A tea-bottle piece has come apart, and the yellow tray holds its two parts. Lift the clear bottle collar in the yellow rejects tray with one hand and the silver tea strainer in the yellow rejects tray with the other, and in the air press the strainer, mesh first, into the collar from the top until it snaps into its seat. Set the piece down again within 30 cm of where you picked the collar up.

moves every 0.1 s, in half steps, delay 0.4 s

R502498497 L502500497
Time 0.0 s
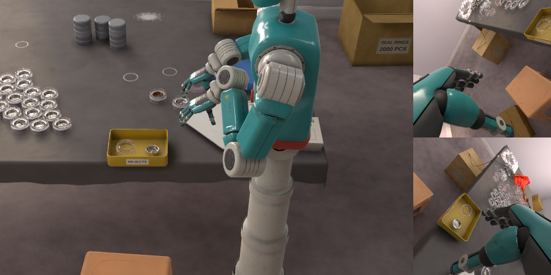C538 R501755623500600500400500506063t510492581i514569582m503570583r492570580l481569568e568710641 L502740572500600500600500494064t510508581i514431582m503430583r492430580l481431568e530731526

hold
Rr500493501l500499501
Ri501500500m501500500r500472496l501484505
Ri502500500r501461481l504464497
Rm501500500r502466465l505460479
Rm501500500r501484468l503474470
Rr501497482l501492476
Rl500501490
Rl500500497
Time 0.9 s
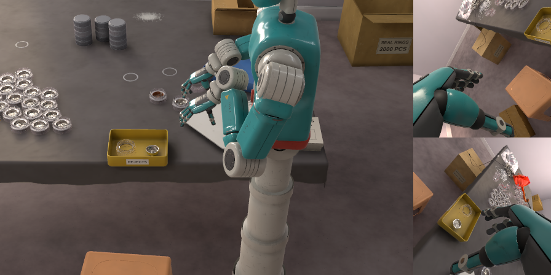C538 R501755622500600500400500506063t510492581i515569582m503570583r492542576l483551572e568710641 L502740572500600500600500494064t510508581i514431582m503430583r492430580l481431568e530731526

Rl500500498 Lt500501500i500498500
Lt500505498i500493497m500496498r500498499
Lt500511494i500488493m500490494r500493496l500496498
Lt499514491i500482488m500487492r500487492l499492494
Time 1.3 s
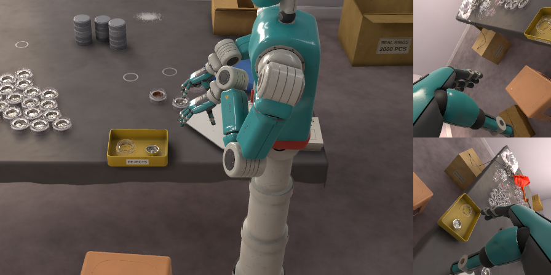C538 R501755622500600500400500506063t510492581i516569582m504570583r493527544l486525542e568710641 L502740572500600500600500494064t510508581i514431582m503430583r492430580l481431568e530731526

Lt500512490i500489491m500488492r500486491l498488490
Li500492493m500491493r500491494l498489489
Li500496496r500494495
Li500498498m500497498l500496495
Ll500498497
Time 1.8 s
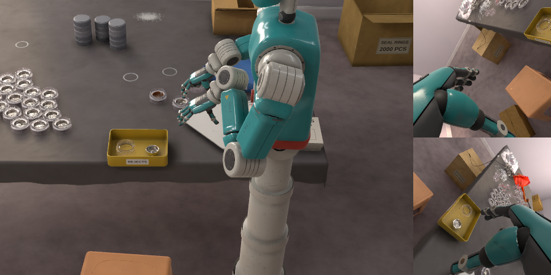C538 R501755622500600500400500506063t510492581i516569582m504570583r494527544l486525540e568710641 L502740572500600500600500494064t510518576i514420577m503422578r492423576l481428566e530731526

R500498500502500501500 Li500501500l500498497
R492498509505504503500
R478494524507512507500
R463490540511520512500e485524486 L501498498
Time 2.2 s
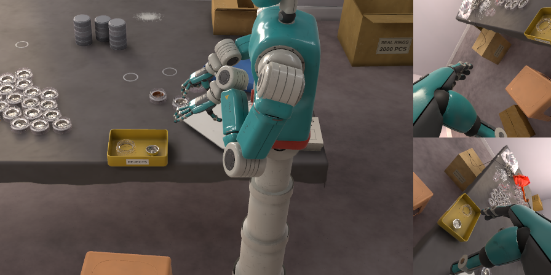C538 R501755622500600500400500506063t510492581i516569582m504570583r494527544l486525540e568710641 L502740572500600500600500494064t510524570i514412570m503413571r492413569l480419556e530731526

R451486554516526515500e478534479
R444480566518534516500e468542472
R438476572517542518500e454544468
R438472572514546516500e441544463
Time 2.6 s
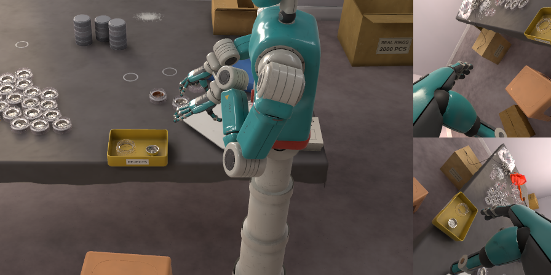C538 R499755625498600503401498510063t510492581i516569582m504570583r494527544l486525540e567711640 L502740572500600500600500494064t510524569i514413570m503412571r492412568l480418556e530731526

R441470567510550514500e427542458
R444472555502550511500e416536454
R447474540496548507500e406524450
R445476520491544504500e400510449
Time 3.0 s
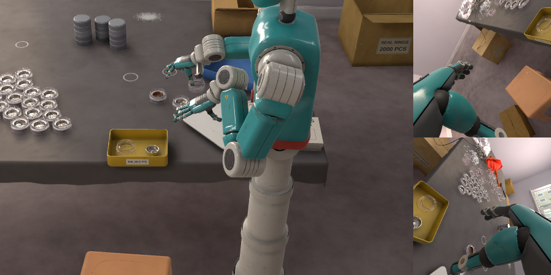C538 R486751640489598517407484533063t510492581i516569582m504570583r494527544l486525540e560719635 L502740572500600500600500494064t510524569i514413570m503412571r492412568l480417555e530731526

R443474500486538500500e397496449 L504500498
R444472481482530498500e400482449
R444468465481522497500e408470451
R446462454482516495500e417462455
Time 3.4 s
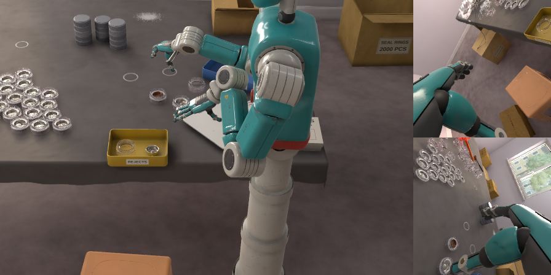C538 R473746652489597523427477564063t510492581i516569582m504570583r494527544l486525540e543727625 L502740572500600500600500494064t510524569i514413570m503412571r492412568l480417555e530731526

R454460449484510495500e430460458
R463462450486504496500e443460464
R470466457490502496500e456462472
R478472467493500496500e468468480
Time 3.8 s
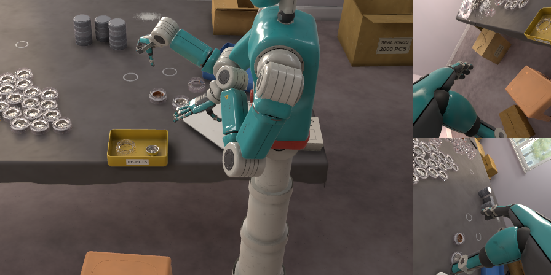C538 R461740649495599512443487582063t510492581i516569582m504570583r494527544l486525540e522724614 L502740572500600500600500494064t510524569i514413570m503412571r492412568l480417554e530731526

R490482479
R499490490
R502496497
hold
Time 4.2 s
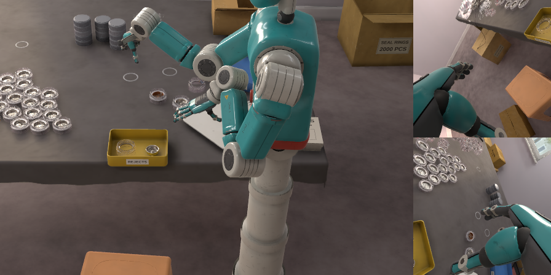C538 R451733639499600502447498585063t510492581i516569582m504570583r494527544l486525540e510716606 L502740572500600500600500494064t510524569i514413570m503412571r492412568l480417554e530731526

hold
hold
hold
R505498496
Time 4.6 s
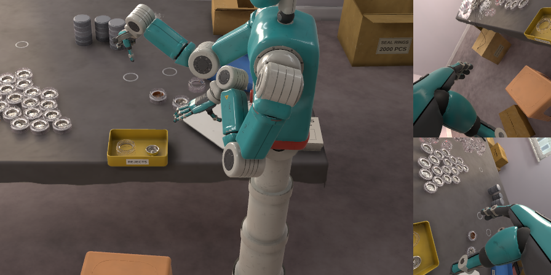C538 R450730636500600500447500585063t510492581i516569582m504570583r494527544l486525540e507714604 L502740572500600500600500494064t510524569i514413570m503412571r492412568l480417554e530731526

R508496495
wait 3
L496498500506502499500
L490496501514502497500
L482494503523504493500
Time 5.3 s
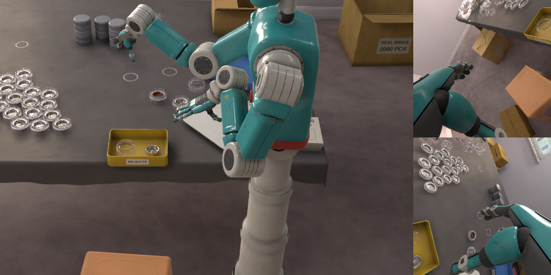C538 R450730636500600500447500585063t510492581i516569582m504570583r494527544l486525540e508714604 L502740572500600500600500494064t510524569i514413570m503412571r492412568l480417554e530731526

L475492503529506492500
L471492505531508491500
L468492506534508491500e484494476
L468492506535506489500e478490472
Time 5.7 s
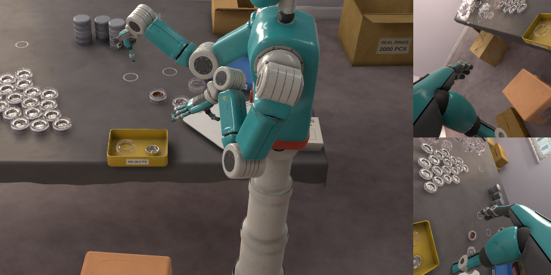C538 R450730636500600500447500585063t510492581i516569582m504570583r494527544l486525540e508714604 L500740573502600507600498493064t510524569i514413570m503412571r492412568l480417554e530731525

L468490506535506489500e483492475
L471492505535508489500
L470492507534508491500
L470492507534506491500
